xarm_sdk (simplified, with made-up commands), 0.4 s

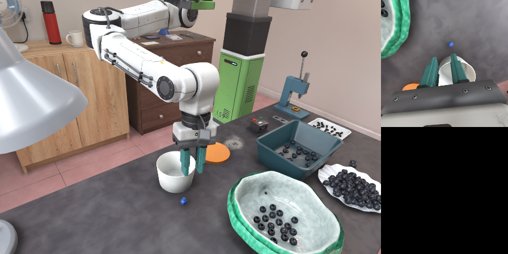R 624 460 106, 8 11 -99, 95 -31 4, 28. Camera 937 797 509, -56 -64 -52, -77 63 7
arm.set_servo_cartesian([624.0, 460.0, 106.3, 177.8, -7.6, 72.1])
arm.set_gripper_position(255)

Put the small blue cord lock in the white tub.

arm.set_servo_cartesian([651.6, 462.7, 96.4, 180.0, -7.0, 67.5])
